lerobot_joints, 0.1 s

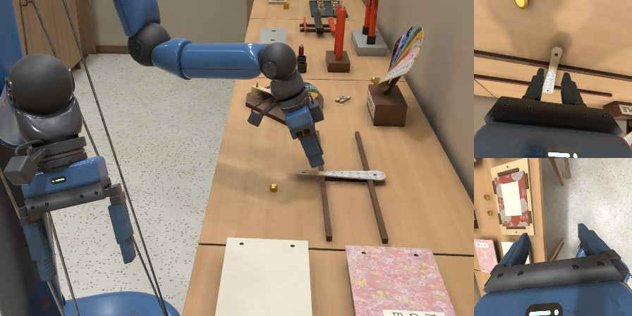R joints 43 -7 129 0 -98 -149, 355 -473 992, 31 -29 -91, -93 -30 -22, 94. L joints -16 11 88 -10 -78 26, 572 112 876, 38 7 -92, -16 99 0, 36. Torso joints 756. Base. Camera 679 -992 1435, -22 86 -46, 97 25 0
{"right_j1.pos": 43.1, "right_j2.pos": -6.7, "right_j3.pos": 129.2, "right_j4.pos": 0.0, "right_j5.pos": -97.7, "right_j6.pos": -148.8, "right_grip.pos": 100, "left_j1.pos": -16.3, "left_j2.pos": 10.7, "left_j3.pos": 88.1, "left_j4.pos": -10.2, "left_j5.pos": -78.1, "left_j6.pos": 26.0, "left_grip.pos": 38, "t1.pos": 755.9, "forward.pos": 0.0, "left.pos": 0.0, "turn_left.pos": 0.0}

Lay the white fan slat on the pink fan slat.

{"right_j1.pos": 43.1, "right_j2.pos": -6.7, "right_j3.pos": 129.3, "right_j4.pos": 0.0, "right_j5.pos": -97.7, "right_j6.pos": -148.8, "right_grip.pos": 100, "left_j1.pos": -16.5, "left_j2.pos": 10.5, "left_j3.pos": 88.2, "left_j4.pos": -10.2, "left_j5.pos": -77.5, "left_j6.pos": 26.7, "left_grip.pos": 38, "t1.pos": 755.9, "forward.pos": 0.2, "left.pos": -0.1, "turn_left.pos": 0.0}
